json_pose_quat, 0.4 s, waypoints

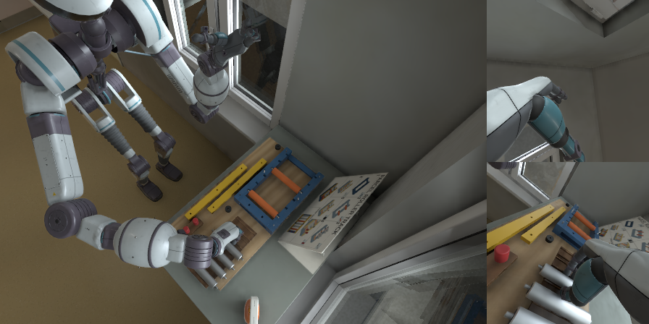R 835 -180 844, 8 -4 -100, 11 99 -3, 24, tips 21 34 153, 29 79 155, 6 79 154. L 584 127 1449, 18 -66 73, -78 -55 -30, 119, tips 21 14 152, 30 -130 154, 6 -130 154. Base. Camera 1028 -362 1937, -29 39 -87, 78 62 2
{"right": {"position": [0.835, -0.180, 0.844], "rotation": [0.043, 0.052, 0.998, -0.016], "gripper": 0.024, "thumb": [0.021, 0.034, 0.153], "index": [0.029, 0.079, 0.155], "middle": [0.006, 0.079, 0.154]}, "left": {"position": [0.584, 0.127, 1.449], "rotation": [0.379, 0.235, -0.282, 0.849], "gripper": 0.119, "thumb": [0.021, 0.014, 0.152], "index": [0.030, -0.130, 0.154], "middle": [0.006, -0.130, 0.154]}, "base": [0.000, 0.000, 0.000]}

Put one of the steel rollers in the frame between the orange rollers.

{"right": {"position": [0.835, -0.181, 0.843], "gripper": 0.007, "thumb": [0.023, 0.056, 0.148], "index": [0.029, 0.066, 0.150], "middle": [0.006, 0.073, 0.152]}, "left": {"position": [0.585, 0.126, 1.449], "thumb": [0.021, 0.013, 0.152]}}
